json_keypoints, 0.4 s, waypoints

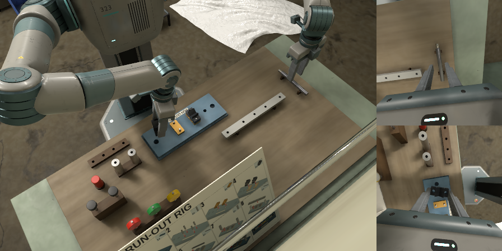R 455 -50 112, -3 -18 -98, -99 15 0, 56. L 474 496 79, 0 0 -100, -15 99 0, 38. Base. Camera 959 -162 977, -46 20 -87, 45 89 -4
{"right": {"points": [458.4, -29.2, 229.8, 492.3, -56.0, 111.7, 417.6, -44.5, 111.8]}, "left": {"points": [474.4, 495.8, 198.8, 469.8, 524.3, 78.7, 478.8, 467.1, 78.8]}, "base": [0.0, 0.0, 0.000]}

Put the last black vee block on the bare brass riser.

{"right": {"points": [446.8, 35.2, 212.8, 483.2, 19.0, 94.7, 416.7, 10.1, 94.5]}, "left": {"points": [474.0, 495.5, 199.2, 470.0, 523.9, 79.1, 478.6, 466.7, 79.2]}, "base": [-0.1, 0.2, 0.001]}
